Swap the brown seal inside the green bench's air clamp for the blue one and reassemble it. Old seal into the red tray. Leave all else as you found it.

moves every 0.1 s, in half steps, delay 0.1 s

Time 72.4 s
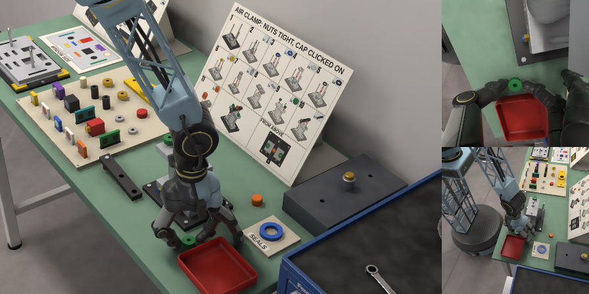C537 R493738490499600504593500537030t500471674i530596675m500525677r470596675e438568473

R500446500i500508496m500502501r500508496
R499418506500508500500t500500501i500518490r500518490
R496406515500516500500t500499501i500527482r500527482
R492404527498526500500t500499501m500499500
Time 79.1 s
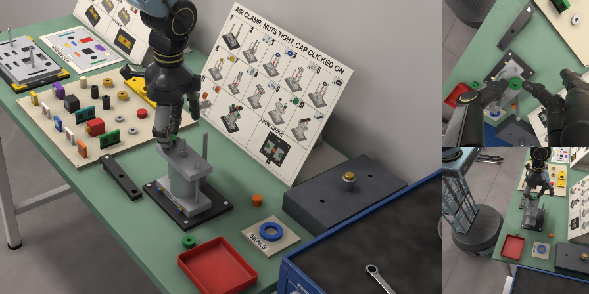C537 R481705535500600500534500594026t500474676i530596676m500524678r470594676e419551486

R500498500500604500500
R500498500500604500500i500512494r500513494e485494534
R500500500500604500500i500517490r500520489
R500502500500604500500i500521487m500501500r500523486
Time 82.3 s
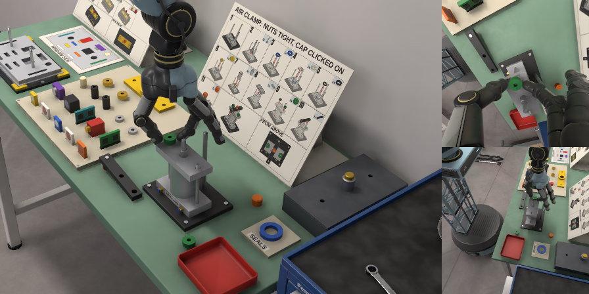C537 R481705535500600500600500509028t500473675i530604672m500524678r470603672e413549498

R500498500500556500500t500504500i500520485m500497500
R500500500500504500500t500504499i500515489m500494498r500514490
R500500500500446500500t500510497i500499501m500484495r500499500
R500500500500408500500t500516494i500492506m500474489r500494505
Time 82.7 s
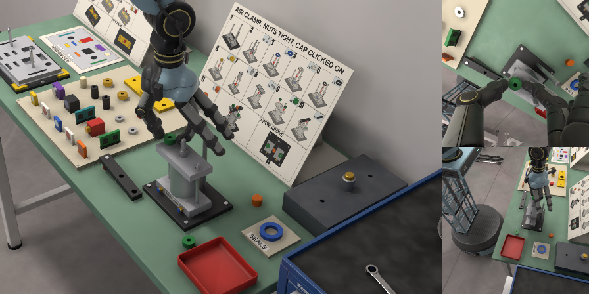C537 R481705535500600500595500469024t500475676i530623659m500523678r470623658e412549503

R500500498500396500500t500517493m500473488r500492506e520504457
R500500498500394500500t500518493i500492506m500473488r500492506
R500500500500394500500i500492505m500473489r500492506
R500500500500396500500i500492505r500492505
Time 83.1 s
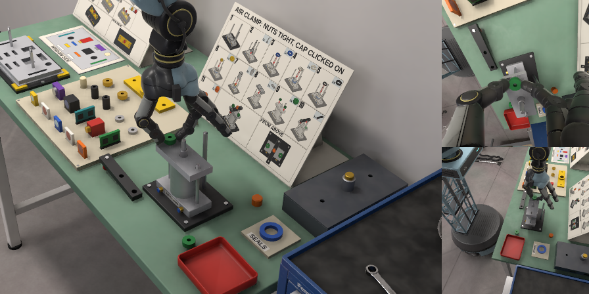C537 R481705535500600500592500538021t500476675i530614665m500521677r470615665e415550495

R500500500500396500500i500492505r500492505
R500500498500396500500i500492505m500474489r500492505
R500500498500396500500t500517494i500492505r500492505e522512451
R500500500500396500500i500491504r500493504
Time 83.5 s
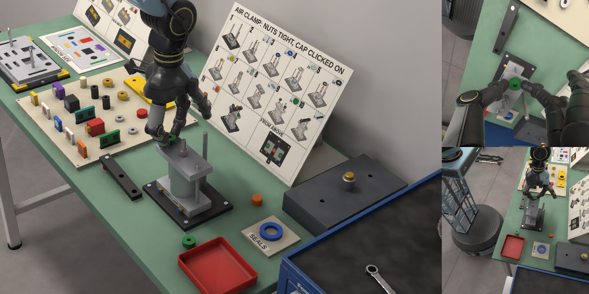C537 R481705535500600499540500592021t500476675i530605671m500521677r470606671e418551487

R500500500500414500500t500508497i500498501m500487495r500499501
R500500500500446500500t500500499i500505497m500499500r500504497
R500500500500496502500t500499500m500501500r500505497
R500500500500554502500
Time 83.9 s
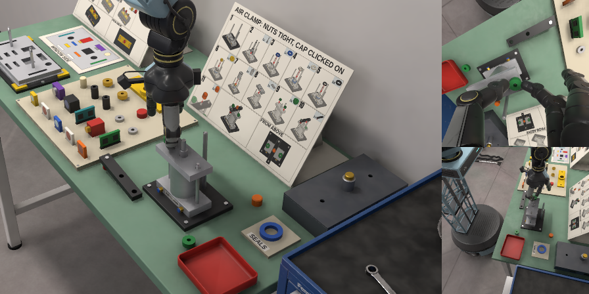C537 R481705535501600499481501598022t500476675i530600674m500521677r470602673e422553479

R500500500500592500500t500499500
R500500500500604498500m500500499
R500498500500606500500
R500500500500604500500
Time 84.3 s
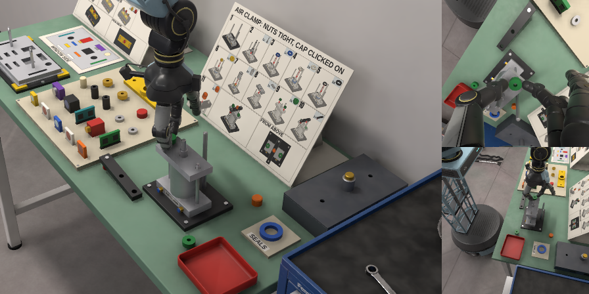C537 R481705535500600500534500594026t500474675i530604671m500523677r470605671e419551486

R500500500500604500500m500499500e483492537
R498500500500604500500
R500500500500604500500
R500500500500604500500
